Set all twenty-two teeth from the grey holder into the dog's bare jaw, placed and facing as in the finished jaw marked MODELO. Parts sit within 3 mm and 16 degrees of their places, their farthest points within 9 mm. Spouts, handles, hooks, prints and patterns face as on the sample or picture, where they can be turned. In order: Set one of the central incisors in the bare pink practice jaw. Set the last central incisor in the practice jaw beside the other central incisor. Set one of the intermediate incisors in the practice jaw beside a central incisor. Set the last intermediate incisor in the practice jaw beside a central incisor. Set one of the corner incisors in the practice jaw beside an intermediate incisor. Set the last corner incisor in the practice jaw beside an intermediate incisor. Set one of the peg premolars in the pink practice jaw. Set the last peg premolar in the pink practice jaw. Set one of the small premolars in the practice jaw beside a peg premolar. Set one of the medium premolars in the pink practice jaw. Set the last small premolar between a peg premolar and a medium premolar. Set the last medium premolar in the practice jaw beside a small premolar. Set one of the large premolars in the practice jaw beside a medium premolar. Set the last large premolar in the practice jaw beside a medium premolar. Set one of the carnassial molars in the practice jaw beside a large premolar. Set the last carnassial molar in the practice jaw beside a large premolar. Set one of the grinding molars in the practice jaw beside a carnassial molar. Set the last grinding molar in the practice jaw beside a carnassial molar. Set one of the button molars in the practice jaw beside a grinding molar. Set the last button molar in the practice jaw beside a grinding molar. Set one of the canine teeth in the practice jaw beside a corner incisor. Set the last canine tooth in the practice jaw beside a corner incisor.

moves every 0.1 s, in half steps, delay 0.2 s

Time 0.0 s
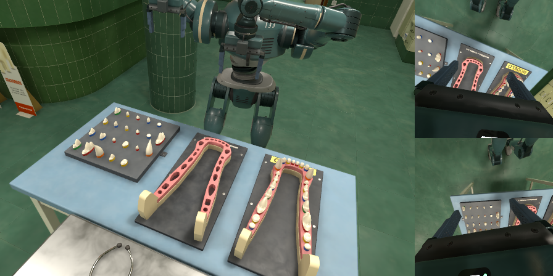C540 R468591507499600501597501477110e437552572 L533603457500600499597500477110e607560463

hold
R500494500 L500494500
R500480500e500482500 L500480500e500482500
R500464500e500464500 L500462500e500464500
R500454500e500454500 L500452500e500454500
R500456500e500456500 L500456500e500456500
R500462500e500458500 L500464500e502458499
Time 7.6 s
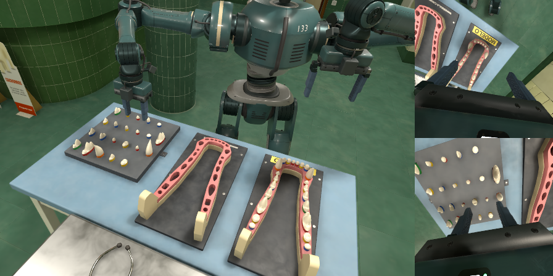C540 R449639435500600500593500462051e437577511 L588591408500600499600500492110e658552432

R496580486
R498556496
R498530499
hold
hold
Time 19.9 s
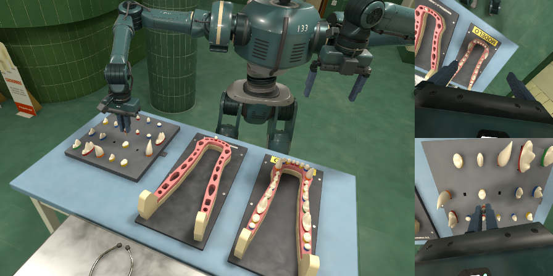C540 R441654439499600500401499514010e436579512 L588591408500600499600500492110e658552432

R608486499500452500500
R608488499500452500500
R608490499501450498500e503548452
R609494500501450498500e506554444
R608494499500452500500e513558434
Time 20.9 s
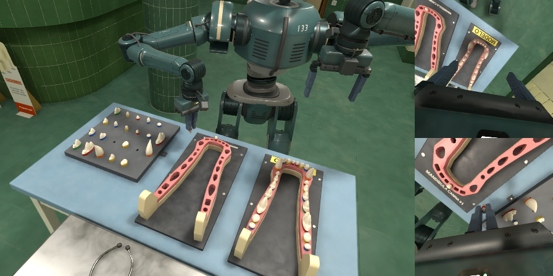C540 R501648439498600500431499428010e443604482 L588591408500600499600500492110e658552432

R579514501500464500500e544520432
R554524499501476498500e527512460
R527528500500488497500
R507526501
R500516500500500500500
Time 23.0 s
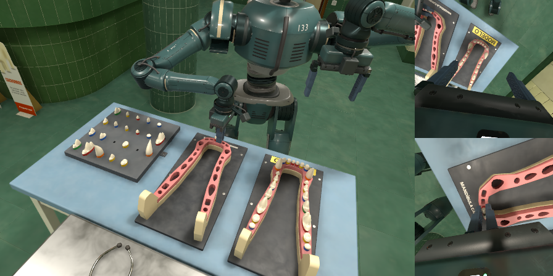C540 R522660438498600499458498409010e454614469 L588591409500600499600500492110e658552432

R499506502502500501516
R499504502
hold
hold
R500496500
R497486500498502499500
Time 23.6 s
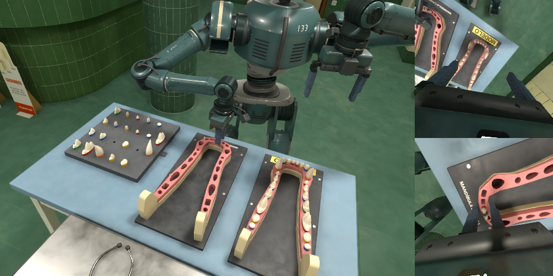C540 R522660438498600500458499409026e454614468 L588591408500600499600500492110e658552432

R489474501498506499500
R462464507500518500500
R433462513500532500500
R409470519500544500500
R398482522500550500500
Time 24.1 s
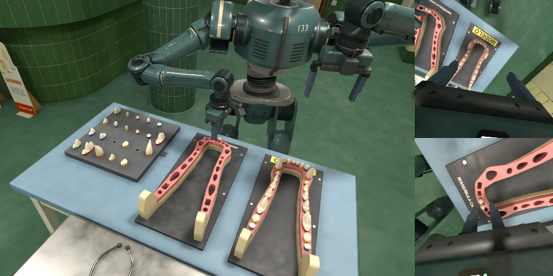C540 R516654439498600499450498413026e451611471 L588591408500600499600500492110e658552432

R394490524500552500500
R391494524500554500500
R392500522500554500500
R391504521502552501500
R392506522502552501500
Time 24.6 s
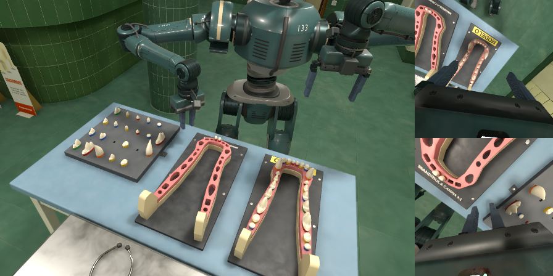C540 R486651446499600500413499450026e436588502 L588591408500600499600500492110e658552432

R394508521500552500500
R391512521500554500500
R392514522500552500500
R392518522500552500500e511468533
R395522522499550502500e509480524
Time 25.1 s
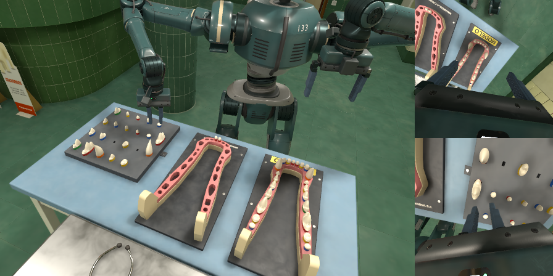C540 R457653452500600501400500497026e438571519 L588591408500600499600500492110e658552432

R405526520499546502500e505490512
R418530518500540500500
R445530511500528500500
R473526506502514501500
hold
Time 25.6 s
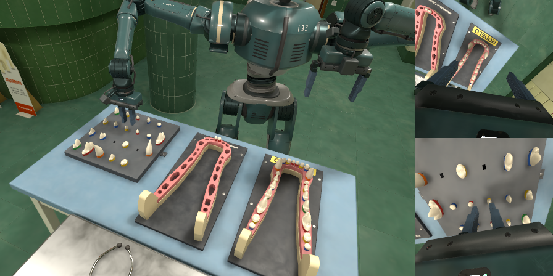C540 R435660457500600501406500534026e439568523 L588591408500600499600500492110e658552432

R497504500
R500500500
hold
R500502500
R500514500
R502528501
R502528501
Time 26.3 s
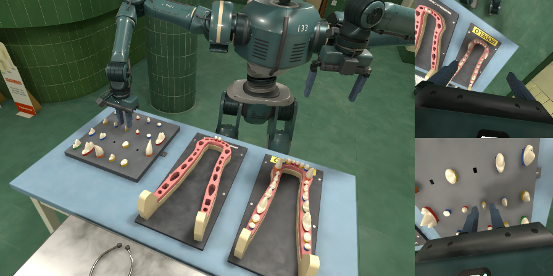C540 R433663457500600501407499537026e439569521 L588591408500600499600500492110e658552432

R501520498500500500474
R501510498
R500504500
hold
hold
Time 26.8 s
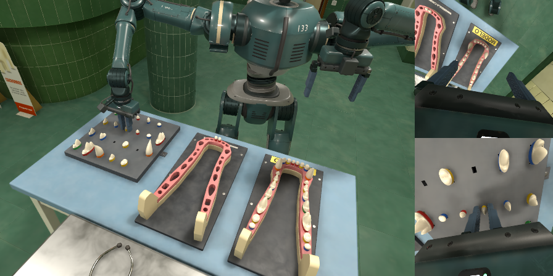C540 R434668457500600501407499537011e438571519 L588591408500600499600500492110e658552432

hold
R500498500
R500488500
R501474498
R507460498500498500500
R515452498500492500500
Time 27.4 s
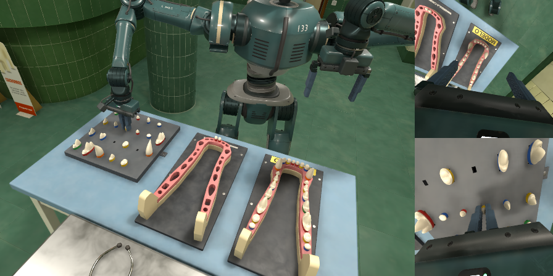C540 R434666457500600501407499537010e438571520 L588591408500600499600500492110e658552432

R543452490500482500500
R573460484500470500500
R592470480500462500500
R599476478501460498500
R602482478501458498500
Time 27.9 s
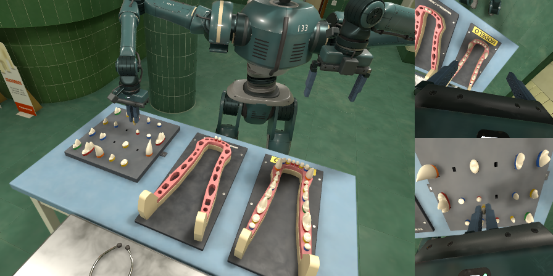C540 R445655455499600501402499521010e439567522 L588591408500600499600500492110e658552432

R602486478500458500500
R605488478498458499500
R602488478500458497500
R603490476501458498500
R603492476500456500500
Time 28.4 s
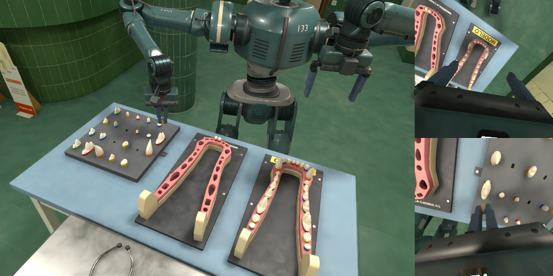C540 R472650449499600500402499483010e437576514 L588591408500600499600500492110e658552432

R605494478500456500500e515582404
R603496476500458500500e529578395
R603498476500458500500e540572391
R603500476500458500500e553566392
R602502478500458500500e563556395
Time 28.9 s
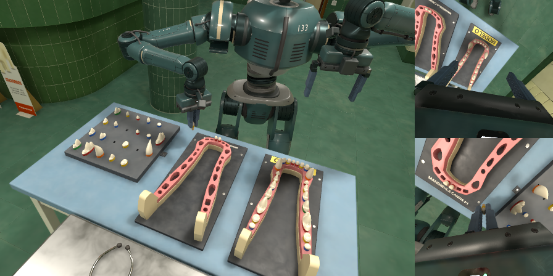C540 R499648442498600500416498445010e439598491 L588591408500600499600500492110e658552432

R598506480501460498500e563536404
R575516484501470498500e549514429
R553524488498478499500e534508455
R527528494
R508526499
